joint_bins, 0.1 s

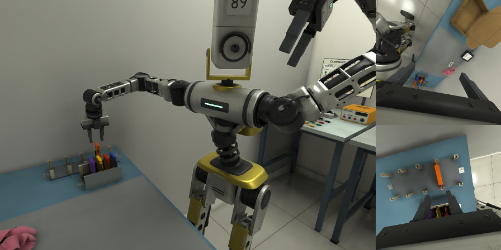R joints 74 98 -79 110 -100 89 114, 306 -519 146, -4 -19 -98, -98 20 0, 38. L joints 32 135 23 104 -23 101 -48, 214 265 547, 31 -23 -92, 94 19 27, 110. Torso joints 467. Base. Camera 720 447 561, -69 -64 -33, -69 73 1

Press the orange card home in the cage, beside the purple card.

136 132 118 116 137 122 111 88 129 127 128 129 128 128 128 255 129 128 128 128
